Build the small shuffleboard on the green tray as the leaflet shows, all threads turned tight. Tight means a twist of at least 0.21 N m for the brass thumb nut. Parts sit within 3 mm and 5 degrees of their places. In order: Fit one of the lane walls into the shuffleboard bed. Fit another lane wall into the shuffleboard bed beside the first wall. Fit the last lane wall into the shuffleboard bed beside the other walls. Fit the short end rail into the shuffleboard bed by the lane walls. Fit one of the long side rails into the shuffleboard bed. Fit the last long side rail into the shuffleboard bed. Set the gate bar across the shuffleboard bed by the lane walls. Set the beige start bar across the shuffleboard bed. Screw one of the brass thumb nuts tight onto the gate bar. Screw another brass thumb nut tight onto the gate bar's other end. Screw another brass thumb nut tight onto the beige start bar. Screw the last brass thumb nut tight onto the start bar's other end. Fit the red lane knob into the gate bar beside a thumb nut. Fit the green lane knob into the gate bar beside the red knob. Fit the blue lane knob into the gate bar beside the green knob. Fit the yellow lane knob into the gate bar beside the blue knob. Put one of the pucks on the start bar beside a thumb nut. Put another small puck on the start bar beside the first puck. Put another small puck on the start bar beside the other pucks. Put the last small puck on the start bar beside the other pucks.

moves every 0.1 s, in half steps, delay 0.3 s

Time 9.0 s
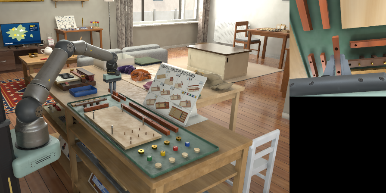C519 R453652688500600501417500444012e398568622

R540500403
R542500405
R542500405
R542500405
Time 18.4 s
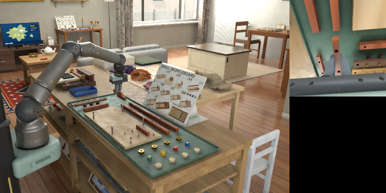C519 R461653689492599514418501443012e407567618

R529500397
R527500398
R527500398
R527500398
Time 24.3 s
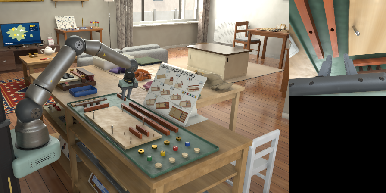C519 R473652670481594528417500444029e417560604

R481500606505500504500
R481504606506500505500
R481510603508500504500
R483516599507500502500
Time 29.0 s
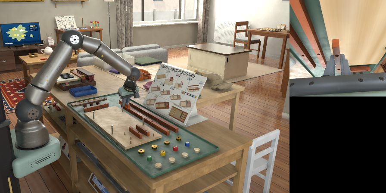C519 R475652634476590536417500444012e419550586

R514500398
R513500396
R511502397
R511504397
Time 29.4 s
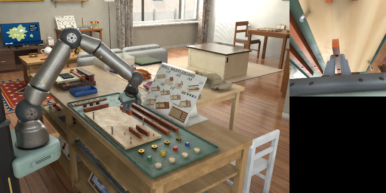C519 R478652611476590536417500444012e420547577

R513506399
R514514401
R513524406
R508536430
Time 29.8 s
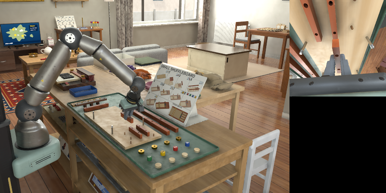C519 R481653588475590536417500444012e422546570

R505542456
R503528480
R501508494
hold
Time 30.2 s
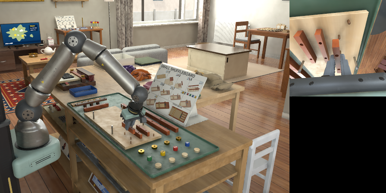C519 R483659570475590536417500444012e428549563

hold
R496504501
R493510500
R496516501
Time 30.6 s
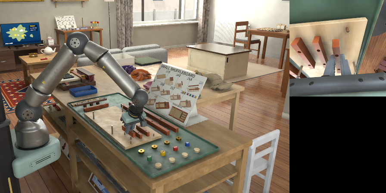C519 R484662569475590536417500444012e430551563

R498518501
R498518501
R500516500
R500510500
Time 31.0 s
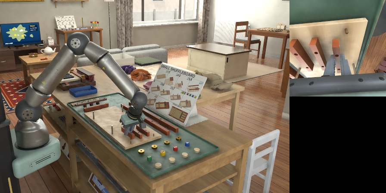C519 R483664569475590536417500444012e431551563

R500504500
hold
hold
R500502500500500500512
hold
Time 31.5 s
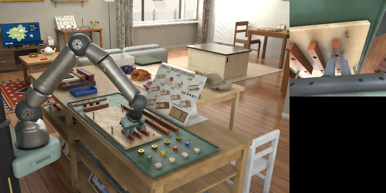C519 R482667569475590536417500444012e432553563

hold
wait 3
R498472504500498500500
R492446513500494500500
R476454538498484497500
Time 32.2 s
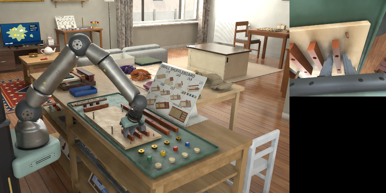C519 R482667569475590536417500444024e432553563

R461480561494472495510
R453492574492466493500
R451496576492466493500
R453498574492466493500
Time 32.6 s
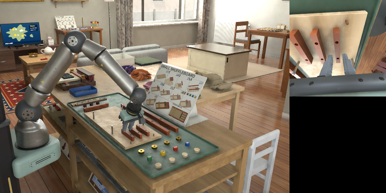C519 R480659572474590534421500439024e426548564

R453500574494466492500
R455502573494466492500
R455502573494466492500
R456500575496464491500
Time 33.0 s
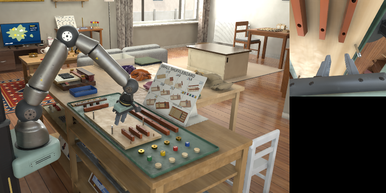C519 R469658589472594521440500420034e417544571

R454500576497464490500
R454500576498466491500
R456500575498468491500
R457500576498466491500
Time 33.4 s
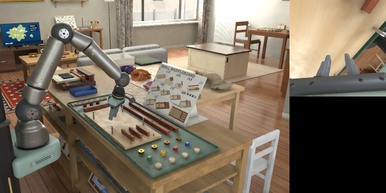C519 R458658606474596510464500407034e410542577

R457500576498466491500
R455500578500466490500
R455500578500466490500
R457502576500466490500
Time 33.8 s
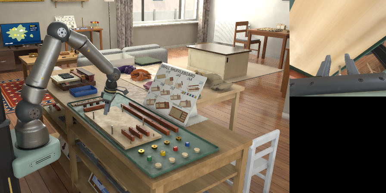C519 R448658622480598502490500401034e404541582

R457502576502466489500
R455500578503466490500
R456500579503466490500
R458502578504466492500
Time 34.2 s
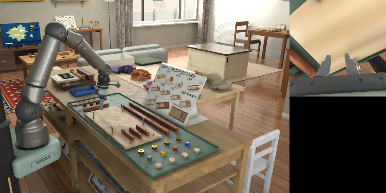C519 R438658640488599498516500401034e399542589

R457504574506468491500
R463508564504472492500
R472510550504478495500
R486508528503488498500
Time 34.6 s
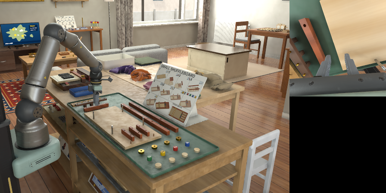C519 R428659657495600498542500409034e395545596

hold
hold
hold
hold
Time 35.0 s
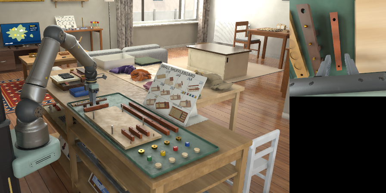C519 R422660668500600500556500417034e393547601

R502518499
R503538498
R502544499
R500538500
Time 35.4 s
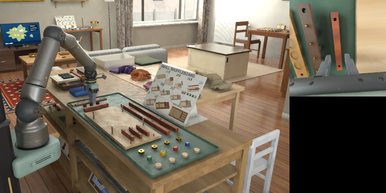C519 R422660668500600500556500417034e393547601

R500530500
R500520500
R500510500
hold
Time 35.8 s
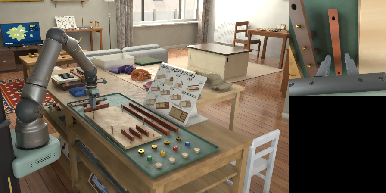C519 R422669668500600500556500417034e395551605

hold
R500500500500500500466
hold
hold
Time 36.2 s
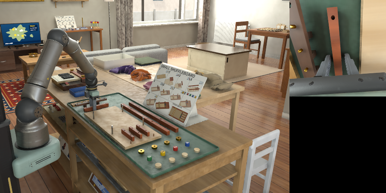C519 R422672668500600500556500417034e395552607

hold
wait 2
R504468495
R508436487
R522426466
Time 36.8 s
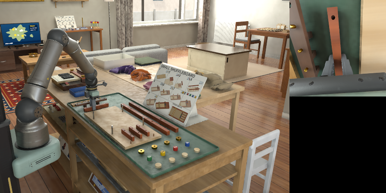C519 R422672668500600500556500417017e395552607

R539436444
R550452426
R554472415
R558486413
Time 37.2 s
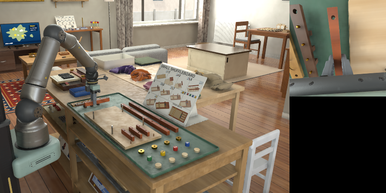C519 R426659662500600500556500417017e394546599

R558494413
R559500412
R558500410
R556500411
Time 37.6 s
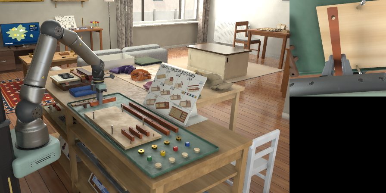C519 R438653644500600501556501417017e395540587

R556500411
R559500412
R558498410
R559500412
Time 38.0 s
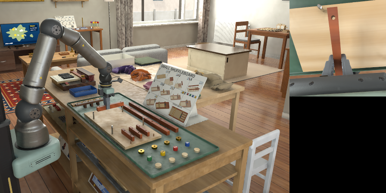C519 R451653624500600501556501417017e398538578

R559500412
R559500412
R556498411
R556500411
